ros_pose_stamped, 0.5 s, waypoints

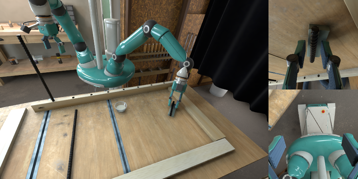R 437 38 254, 0 0 -100, 0 -100 0, 96. L 274 691 31, 42 2 -91, -6 100 0, 28. Camera 830 673 514, -72 -30 -62, -43 90 6
right_pose: {position: {x: 0.4371, y: 0.0377, z: 0.2542}, orientation: {x: -1.000, y: 0.000, z: 0.001, w: 0.000}}
right_gripper: {position: 0.0960}
left_pose: {position: {x: 0.2744, y: 0.6908, z: 0.0309}, orientation: {x: -0.028, y: 0.976, z: 0.005, w: 0.215}}
left_gripper: {position: 0.0278}

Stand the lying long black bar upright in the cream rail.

right_pose: {position: {x: 0.4369, y: 0.0377, z: 0.2543}, orientation: {x: -1.000, y: 0.000, z: 0.000, w: 0.000}}
left_pose: {position: {x: 0.2749, y: 0.6885, z: 0.0468}, orientation: {x: -0.025, y: 0.976, z: 0.004, w: 0.216}}
left_gripper: {position: 0.0307}
